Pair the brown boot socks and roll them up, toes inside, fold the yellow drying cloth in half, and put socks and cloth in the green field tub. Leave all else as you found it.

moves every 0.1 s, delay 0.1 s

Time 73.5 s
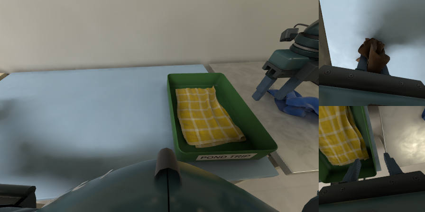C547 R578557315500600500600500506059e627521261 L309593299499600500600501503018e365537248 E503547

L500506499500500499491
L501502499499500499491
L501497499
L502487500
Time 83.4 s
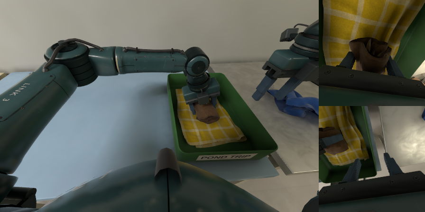C547 R578557314500600500600500506059e627521261 L543587326537593501593463503075e448533315 E503547

L496492500
L494490499
L492487499
L491484500
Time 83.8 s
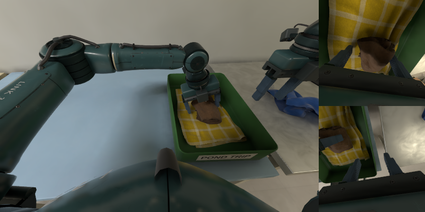C547 R578557314500600500600500506059e627521261 L541584326537593501593463503095e445531315 E503547

L489478500e490487499
L486471500e487482498
L482465499500500501500
L477462497500500502500
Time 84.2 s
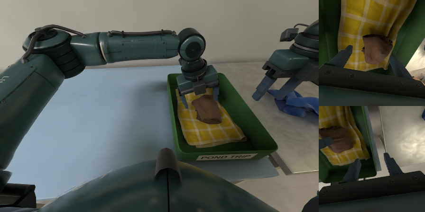C547 R578557314500600500600500506059e627521261 L536573326537593501593463503095e440524314 E503547

L470465494500500505500
L462471490499500510500
L455478485499500514500
L450483483499500516500e480477490
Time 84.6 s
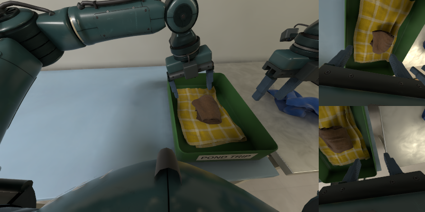C547 R578557314500600500600500506059e627521261 L522560323528596501596472503095e432516312 E503547

L449486483499500517500
L453487484499500516500
L464490487499500513500
L476493491500500509500
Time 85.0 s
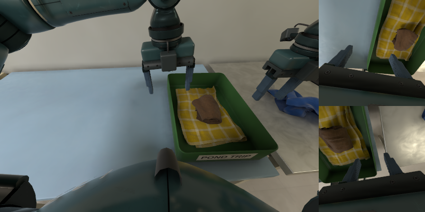C547 R578557314500600500600500506059e627521261 L504554317508600500600492503095e425509308 E503547

L489497496
L497499499
hold
hold
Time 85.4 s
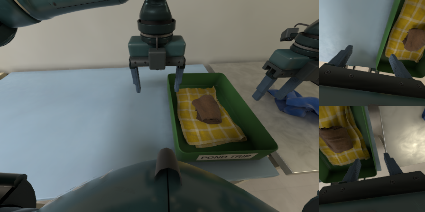C547 R578557314500600500600500506059e627521261 L498552314501600500600499503095e423507307 E503547

hold
hold
hold
hold
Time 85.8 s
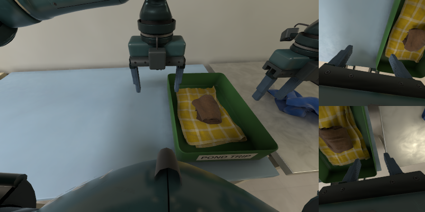C547 R578557314500600500600500506059e627521261 L498552314500600500600500503095e423507307 E503547

hold
hold
hold
hold
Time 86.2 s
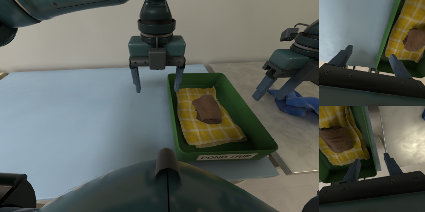C547 R578557314500600500600500506059e627521261 L498552314500600500600500503095e423507307 E503547

done
